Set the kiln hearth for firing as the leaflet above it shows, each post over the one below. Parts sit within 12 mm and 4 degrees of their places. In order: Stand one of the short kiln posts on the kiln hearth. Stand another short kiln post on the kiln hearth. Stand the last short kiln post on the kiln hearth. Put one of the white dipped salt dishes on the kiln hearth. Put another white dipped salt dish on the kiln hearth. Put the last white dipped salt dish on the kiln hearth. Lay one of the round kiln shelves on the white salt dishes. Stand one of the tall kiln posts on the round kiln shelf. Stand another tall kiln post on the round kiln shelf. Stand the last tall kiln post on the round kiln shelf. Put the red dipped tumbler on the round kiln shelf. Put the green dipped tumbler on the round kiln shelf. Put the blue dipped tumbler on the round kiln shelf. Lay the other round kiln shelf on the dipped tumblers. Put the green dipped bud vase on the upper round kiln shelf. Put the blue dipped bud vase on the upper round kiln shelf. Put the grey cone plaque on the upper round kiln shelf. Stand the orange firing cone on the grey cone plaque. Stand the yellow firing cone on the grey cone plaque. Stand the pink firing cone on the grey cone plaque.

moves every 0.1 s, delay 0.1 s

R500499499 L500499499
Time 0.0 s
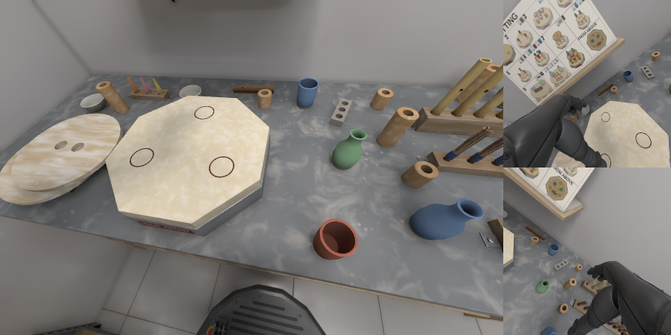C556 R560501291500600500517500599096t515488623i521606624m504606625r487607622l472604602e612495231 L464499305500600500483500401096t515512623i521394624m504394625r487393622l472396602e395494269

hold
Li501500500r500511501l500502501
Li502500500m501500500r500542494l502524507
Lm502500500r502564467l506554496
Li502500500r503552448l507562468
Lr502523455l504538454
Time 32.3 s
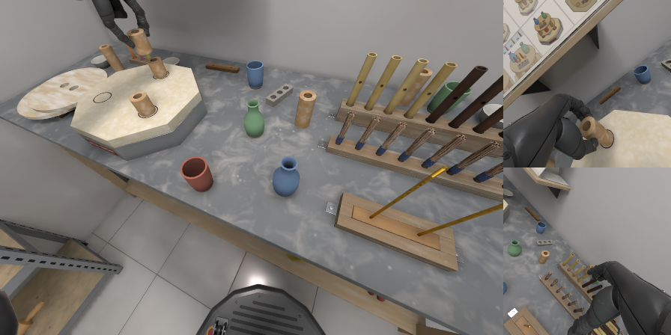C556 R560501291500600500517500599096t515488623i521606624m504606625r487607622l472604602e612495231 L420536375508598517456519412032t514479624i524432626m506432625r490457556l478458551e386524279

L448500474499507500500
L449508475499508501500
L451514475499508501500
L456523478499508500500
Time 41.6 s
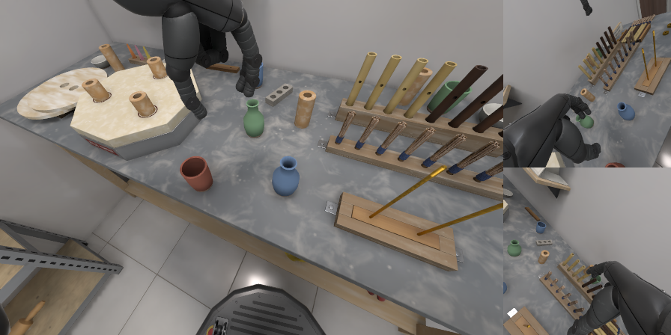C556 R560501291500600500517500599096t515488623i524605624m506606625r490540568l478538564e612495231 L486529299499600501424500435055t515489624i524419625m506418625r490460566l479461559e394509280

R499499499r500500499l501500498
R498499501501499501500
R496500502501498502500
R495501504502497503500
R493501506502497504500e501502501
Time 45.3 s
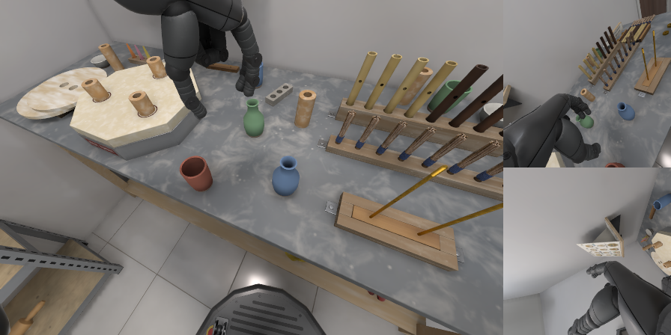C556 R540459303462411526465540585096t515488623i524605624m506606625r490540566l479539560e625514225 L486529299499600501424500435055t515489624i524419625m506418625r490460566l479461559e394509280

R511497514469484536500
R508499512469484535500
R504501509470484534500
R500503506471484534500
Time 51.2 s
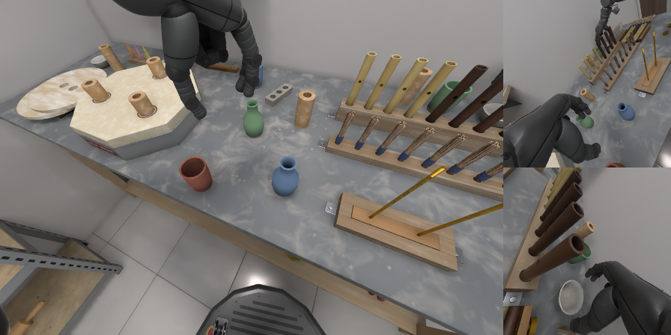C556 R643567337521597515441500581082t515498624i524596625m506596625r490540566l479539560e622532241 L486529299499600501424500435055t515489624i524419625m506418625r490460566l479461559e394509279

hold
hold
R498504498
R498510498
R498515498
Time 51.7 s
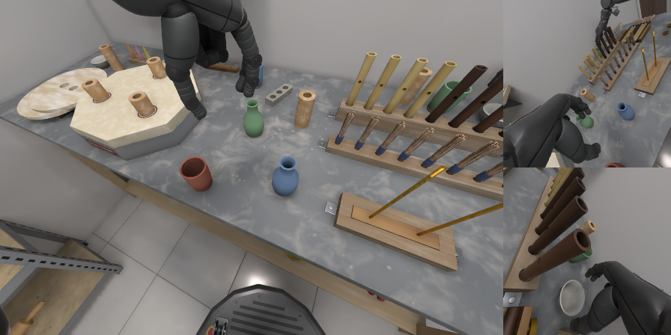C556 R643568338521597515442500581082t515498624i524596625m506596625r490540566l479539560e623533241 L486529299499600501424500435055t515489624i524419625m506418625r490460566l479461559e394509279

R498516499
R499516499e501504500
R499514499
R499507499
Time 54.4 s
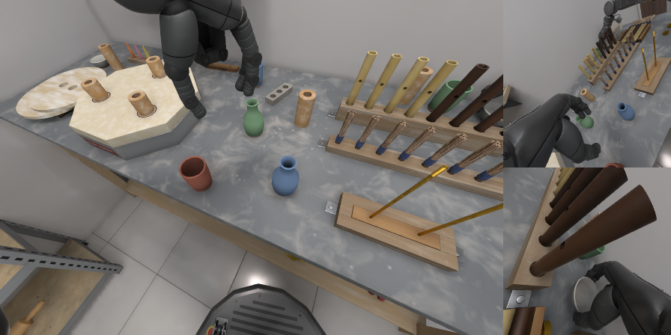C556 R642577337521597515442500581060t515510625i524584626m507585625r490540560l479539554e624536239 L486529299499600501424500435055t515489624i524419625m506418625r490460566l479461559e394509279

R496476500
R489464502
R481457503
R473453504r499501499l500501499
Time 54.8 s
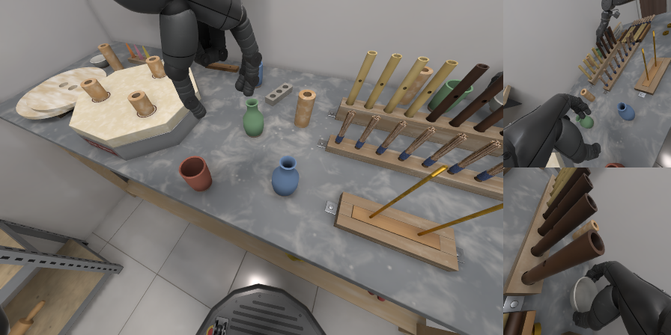C556 R640567338521597515442500581060t516510625i524585626m507585625r491541557l479540552e623533240 L486529299499600501424500435055t515489624i524419625m506418625r490460566l479461559e393509279

R467453504e493478505
R463454503
R460455502t500512499r500502499l500501499
R459458501
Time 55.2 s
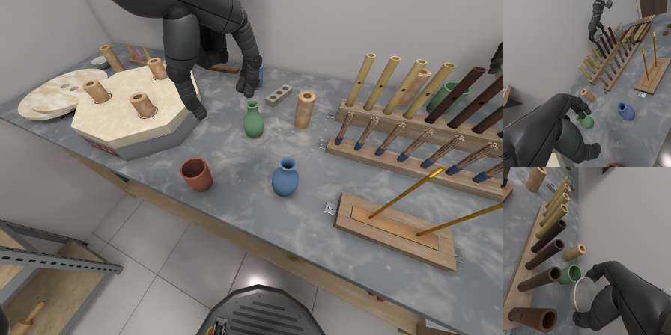C556 R627550340521597515442500581060t516510625i524585626m507585625r490541556l478541551e621526241 L486530299499600501424500435055t515489624i524419625m506418625r490460566l479461559e394509280

R457459499
R456461496
R454463493e492481501
R453467488e493479499
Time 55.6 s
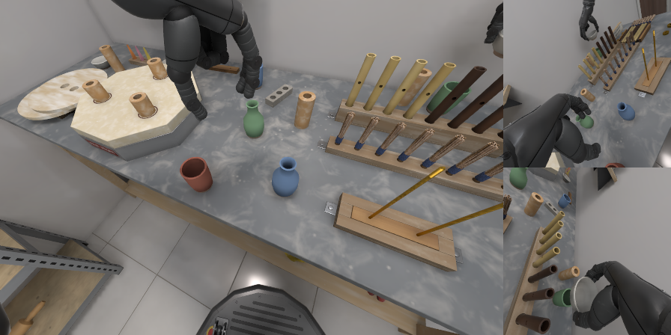C556 R613536339521597515442500581059t515510624i524585626m507585625r490543556l478542551e618519243 L486530299499600500424500435055t515489624i524419625m506418625r490460566l479461559e394509280

R451472484
R451483479
R451494475
R452509474
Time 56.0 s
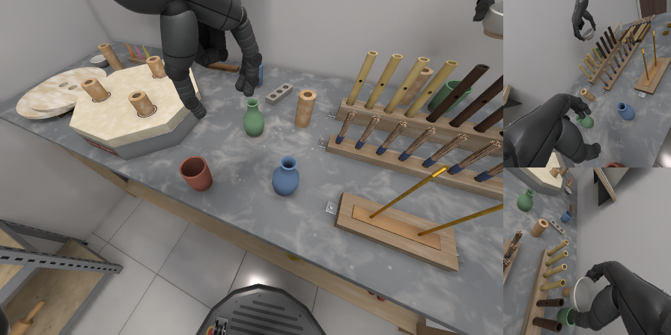C556 R591525332522596515442500581059t515510624i524585626m507585625r490543556l478542551e617511240 L486529299499600500424500435055t515489624i524419625m506418625r490460566l479461559e394509279

R455519477
R458527482e504503495
R462530486
R469526490
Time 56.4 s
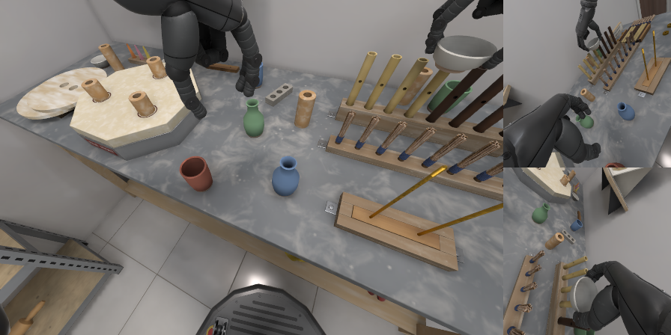C556 R574534323522596515442500581059t515510624i524585626m507585625r490543556l478542551e619513237 L486529299499600500424500435055t515489624i524419625m506418625r490460566l479461559e394509280

R477521494
R487510498
hold
hold
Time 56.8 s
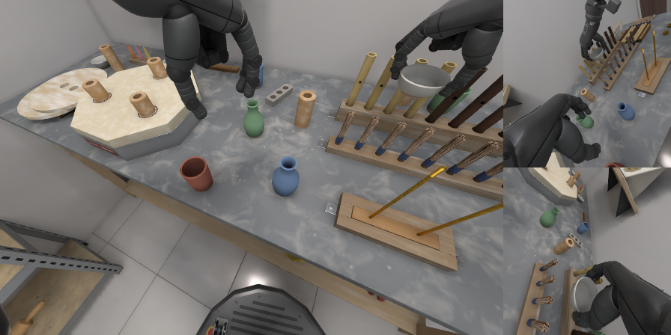C556 R566541322521597515442500581059t515510624i524585626m507585625r490543556l478542551e620514238 L486530299499600500424500435055t515489624i524419625m506418625r490460566l479461559e394509280

hold
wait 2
R501499499
hold
hold
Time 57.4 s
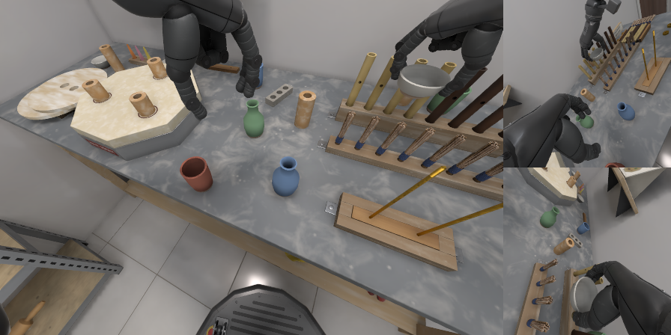C556 R566541322521597515442500581059t515510624i524585626m507585625r490543556l478542551e620514238 L486530299499600501424500435055t515489624i524419625m506418625r490460566l479461559e394509280

hold
hold
B501504500
B503512500
R498498500 B506522500
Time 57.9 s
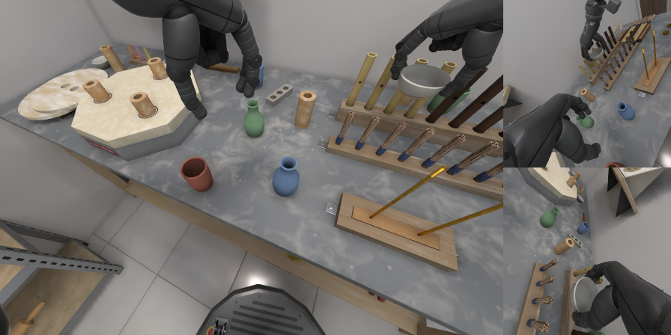C556 R566542322521597515442500581059t515510624i524585626m507585625r490543556l478542551e619514238 L486530299499600501424500435055t515489624i524419625m506418625r490460566l479461559e394509280

B509531500
B511539500
B512545500
B513551500
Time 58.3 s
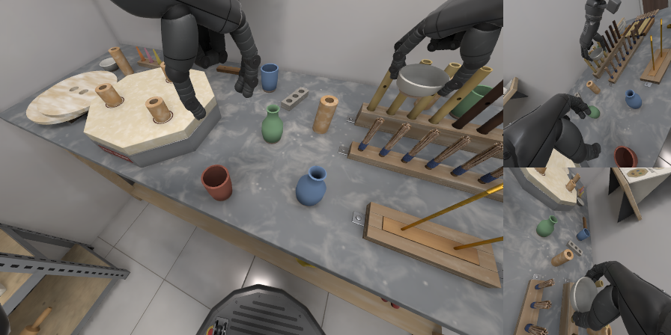C556 R566541322521597515442500581059t515510624i524585626m507585625r490543556l478542551e619514238 L485530300499600501424500435055t515489624i524419625m506418625r490460566l479461559e393509280

B515557500
B517561500
B518564501
B518568501
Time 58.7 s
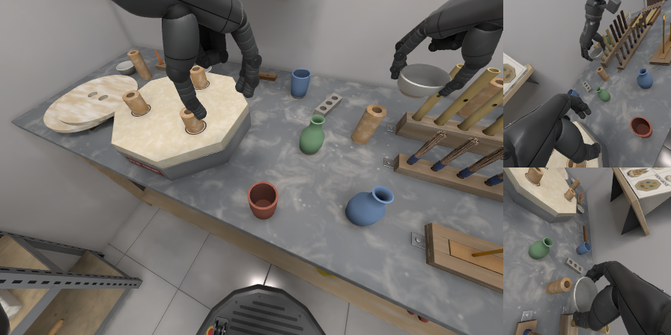C556 R566541322521597515442500581059t515510624i524585626m507585625r490543556l478542551e623514236 L486530300499600501424500435055t515489624i524419625m506418625r490460566l479461559e397509278

B518569500
B519567500
B518565500
B517564500
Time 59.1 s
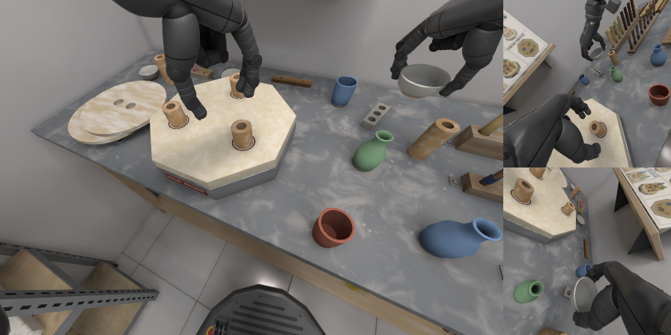C556 R566541322521597515442500581059t515510624i524585626m507585625r490543556l478542551e623514236 L486530299499600501424500435055t515489624i524419625m506418625r490460566l479461559e398509278

B516561500
B516556501
B514549501
B512542500
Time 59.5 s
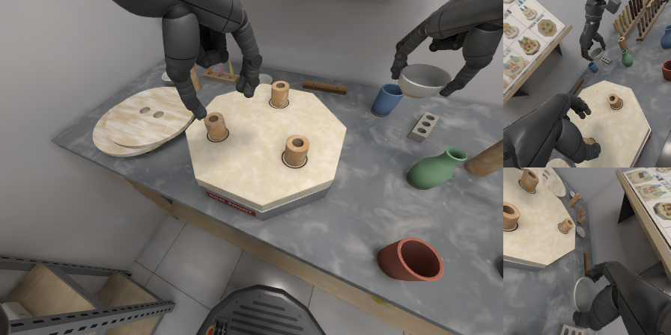C556 R567541322521597515442500581059t515510624i524585626m507585625r490543556l478542551e623514236 L486530299500600500424500435055t515489624i524419625m506418625r490460566l479461559e397509278

B509535500
B507528500
B505519500
B503510500
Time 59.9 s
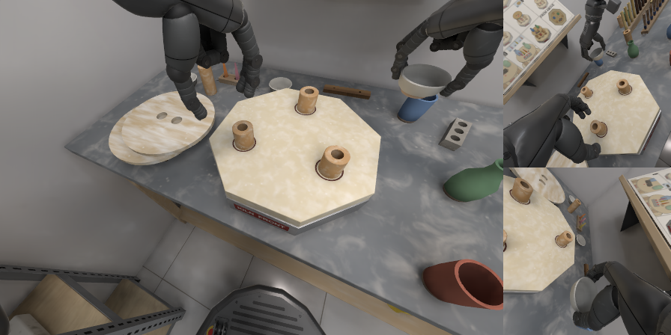C556 R567541321521597515442500581059t515510624i524585626m507585625r490543556l478542551e621514237 L486530299499600500424500435055t515489624i524419625m506418625r490460566l479461559e396509279

hold
hold
hold
hold
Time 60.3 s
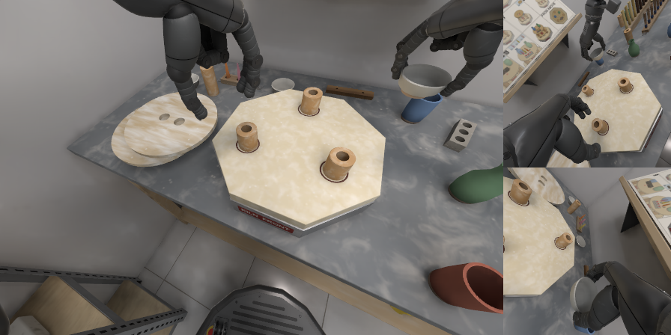C556 R567541322521597515442500581059t515510624i524585626m507585625r490543556l478542551e619514238 L486530299499600501424500435055t515489624i524419625m506418625r490460566l479461559e394509280

hold
hold
hold
hold
R492502497
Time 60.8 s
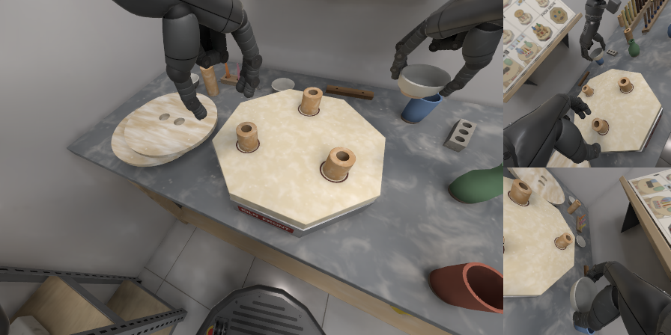C556 R566541322521597515442500581059t515510624i524585626m507585625r490543556l478542551e620514238 L486530299499600501424500435055t515489624i524419625m506418625r490460566l479461559e394509280

R482506495
R471510493
R463513492
R458515490e487492516
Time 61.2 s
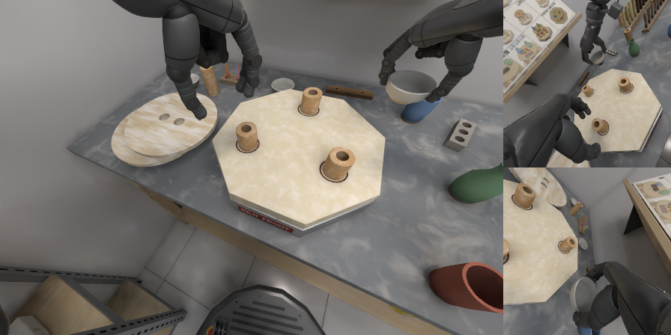C556 R562543321521597515442500581059t515510624i524585626m506585625r490543556l478542551e618514240 L486530299499600501424500435055t515489624i524419625m506418625r490460566l479461559e394509280

R455516489
R456515489
R459515490
R467512492
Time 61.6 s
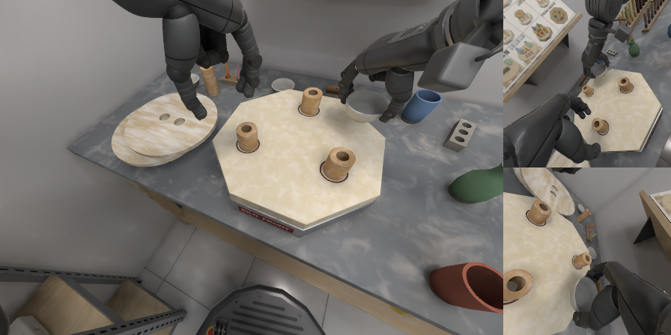C556 R544551317521596515442500581059t515510624i524585626m506585625r490543556l478542551e613511246 L486530299499600501424500435055t515489624i524419625m506418625r490460566l479461559e394509280

R475509494
R487504497500500501500
R495501498
hold
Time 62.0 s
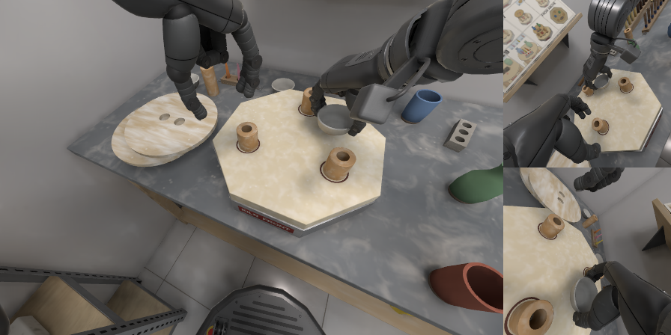C556 R533555314521597515442500581059t515510624i524585626m507585625r490543556l478542551e608510252 L486530299499600501424500435055t515489624i524419625m506418625r490460566l479461559e394509280

hold
hold
R502503498e501499498
R502507498
R502510498
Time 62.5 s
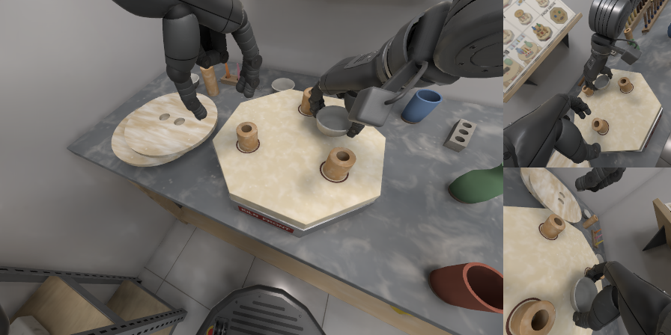C556 R533556314521597515442500581059t515510624i524585626m506585625r490543556l478542551e608510252 L486530299499600500424500435055t515489624i524419625m506418625r490460566l479461559e394509280

R501509499
R500506498
hold
R500499499
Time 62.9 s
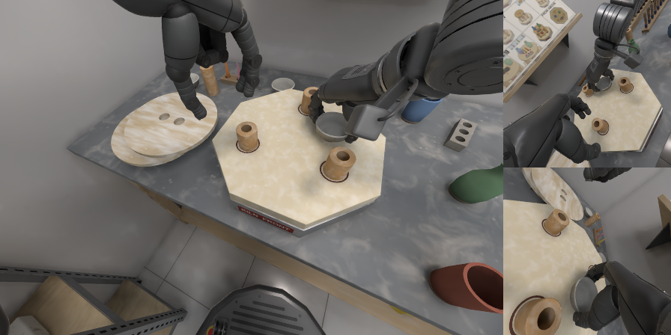C556 R533559314521597515442500581059t515510624i524585626m506585625r490543556l478542551e609511252 L486530299499600501424500435055t515489624i524419625m506418625r490460566l479461559e394509280

hold
hold
Rt500506500i500497500m500497500 L502499509500498500500t500505500i500494500m500494500
Rt501500500i500500501m500499500 L503500520500497500500t500511500i500489500m500489500
Rt500499500i500501500m500501500 L504504533500496500500t500516500i500484500m500484500
